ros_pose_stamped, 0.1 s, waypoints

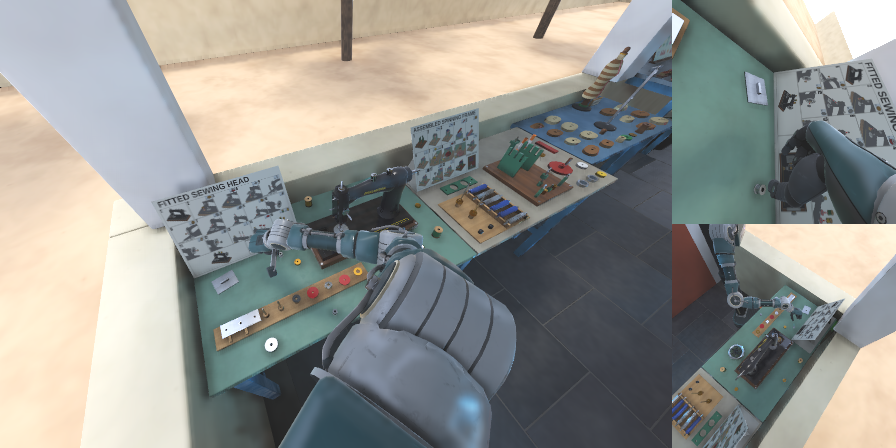R 554 -322 78, 14 -31 -94, 90 44 -1, 26, tips 15 18 124, 15 75 125, 6 44 74, -10 40 66, -21 39 59. Base. Head -57 50. Camera 95 -69 797, 35 -53 -77, -84 -55 0
pose: {position: {x: 0.5538, y: -0.3217, z: 0.0784}, orientation: {x: 0.519, y: 0.837, z: -0.095, w: 0.145}}
gripper: {position: 0.0259}
thumb: {thumb_x: 0.0153, thumb_y: 0.0184, thumb_z: 0.1243}
index: {index_x: 0.0149, index_y: 0.0748, index_z: 0.1250}
middle: {middle_x: 0.0060, middle_y: 0.0437, middle_z: 0.0740}
ring: {ring_x: -0.0099, ring_y: 0.0405, ring_z: 0.0657}
little: {little_x: -0.0214, little_y: 0.0387, little_z: 0.0593}
base: {forward: 0.0000, left: 0.0000, turn_left: 0.000}
head: {pan: -0.990, tilt: 0.875}

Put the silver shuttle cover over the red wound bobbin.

pose: {position: {x: 0.5719, y: -0.2743, z: 0.0792}, orientation: {x: 0.414, y: 0.895, z: -0.071, w: 0.152}}
gripper: {position: 0.0252}
thumb: {thumb_x: 0.0154, thumb_y: 0.0184, thumb_z: 0.1243}
index: {index_x: 0.0157, index_y: 0.0758, index_z: 0.1259}
middle: {middle_x: 0.0058, middle_y: 0.0440, middle_z: 0.0737}
ring: {ring_x: -0.0101, ring_y: 0.0406, ring_z: 0.0651}
little: {little_x: -0.0208, little_y: 0.0388, little_z: 0.0589}
base: {forward: -0.0003, left: -0.0005, turn_left: 0.000}
head: {pan: -0.983, tilt: 0.872}
